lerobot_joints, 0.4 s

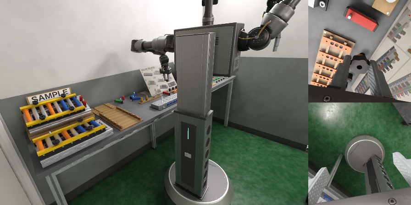R joints 170 33 -147 144 -44 37 -138, 318 -282 423, 0 0 -100, -62 -78 0, 110. L joints 71 91 -88 133 -68 -20 133, 321 490 148, 21 1 -98, -7 100 0, 30. Torso joints 807. Base. Camera -929 -374 525, 71 60 -38, 62 -78 -7
{"right_j1.pos": 169.6, "right_j2.pos": 33.3, "right_j3.pos": -146.5, "right_j4.pos": 143.7, "right_j5.pos": -43.6, "right_j6.pos": 37.2, "right_j7.pos": -138.2, "right_grip.pos": 100, "left_j1.pos": 70.9, "left_j2.pos": 90.8, "left_j3.pos": -88.3, "left_j4.pos": 133.0, "left_j5.pos": -68.0, "left_j6.pos": -19.9, "left_j7.pos": 132.6, "left_grip.pos": 27, "t1.pos": 807.0, "forward.pos": 0.0, "left.pos": 0.0, "turn_left.pos": 0.0}

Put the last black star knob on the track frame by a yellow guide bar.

{"right_j1.pos": 169.7, "right_j2.pos": 33.4, "right_j3.pos": -146.5, "right_j4.pos": 143.7, "right_j5.pos": -43.7, "right_j6.pos": 37.3, "right_j7.pos": -138.3, "right_grip.pos": 100, "left_j1.pos": 70.7, "left_j2.pos": 91.1, "left_j3.pos": -88.3, "left_j4.pos": 133.3, "left_j5.pos": -67.8, "left_j6.pos": -20.1, "left_j7.pos": 132.5, "left_grip.pos": 0, "t1.pos": 807.0, "forward.pos": -60.3, "left.pos": -5.9, "turn_left.pos": 11.6}
